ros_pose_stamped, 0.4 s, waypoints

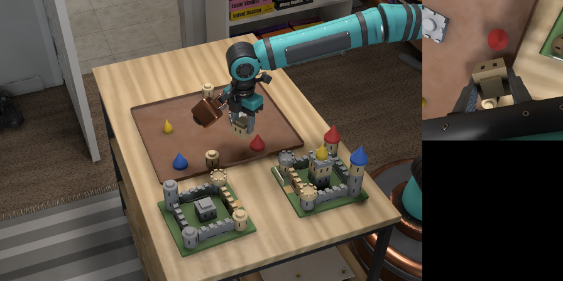R 702 -119 106, 0 0 -100, -54 84 0, 45. Camera 1100 1084 1165, -18 -73 -66, -96 27 -4
pose: {position: {x: 0.7018, y: -0.1193, z: 0.1057}, orientation: {x: 0.282, y: -0.959, z: 0.000, w: 0.002}}
gripper: {position: 0.0449}

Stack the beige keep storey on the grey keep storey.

pose: {position: {x: 0.8071, y: 0.0103, z: 0.1158}, orientation: {x: 0.153, y: -0.988, z: -0.001, w: 0.001}}
gripper: {position: 0.0344}
